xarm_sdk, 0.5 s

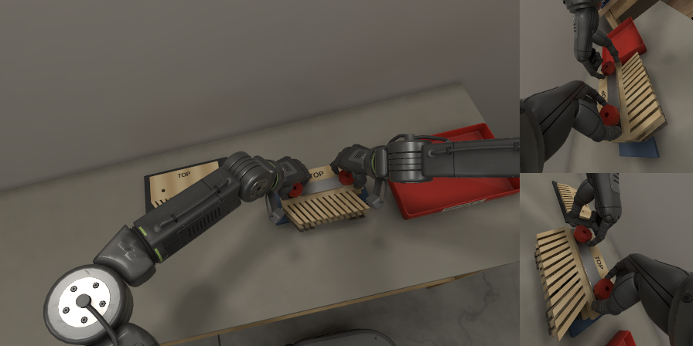R 538 -61 118, -1 -1 -100, 79 61 -2, 26, tips 13 13 104, 12 66 105, 5 37 60, -9 35 52, -19 34 47. L 537 58 119, 0 2 -100, -44 90 2, 25, tips 14 -14 104, 13 -66 105, 5 -36 57, -8 -34 51, -18 -34 46. Base. Camera 253 107 814, 44 3 -90, -17 -98 -11
right.set_servo_cartesian([538.2, -60.7, 118.1, -179.0, 0.2, 127.6])
right.set_gripper_position(276)
right.move_thumb(13.0, 12.6, 104.5)
right.move_index(12.1, 66.1, 105.1)
right.move_middle(5.2, 36.6, 60.1)
right.move_ring(-8.7, 35.0, 51.9)
right.move_little(-18.8, 34.1, 47.0)
left.set_servo_cartesian([537.0, 58.3, 118.6, 179.1, 0.2, -154.1])
left.set_gripper_position(262)
left.move_thumb(13.8, -13.6, 104.4)
left.move_index(12.8, -65.6, 105.4)
left.move_middle(5.3, -36.4, 57.3)
left.move_ring(-8.1, -34.3, 51.3)
left.move_little(-18.1, -33.9, 45.9)
base.move(0.0, 0.0, 0.0)

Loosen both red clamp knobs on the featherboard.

right.set_servo_cartesian([542.1, -62.2, 119.2, -180.2, -0.2, 74.0])
right.set_gripper_position(201)
right.move_thumb(13.0, 16.6, 104.5)
right.move_index(13.2, 62.3, 105.1)
right.move_middle(5.2, 36.4, 61.8)
right.move_ring(-8.7, 34.5, 54.8)
right.move_little(-17.9, 33.6, 49.0)
left.set_servo_cartesian([538.8, 57.6, 118.3, 180.1, -0.3, -207.9])
left.set_gripper_position(204)
left.move_thumb(12.7, -16.5, 104.4)
left.move_index(12.8, -62.0, 105.4)
left.move_middle(5.3, -36.3, 62.4)
left.move_ring(-8.1, -33.9, 54.4)
left.move_little(-17.7, -33.4, 49.3)
base.move(0.0, -0.1, 0.0)
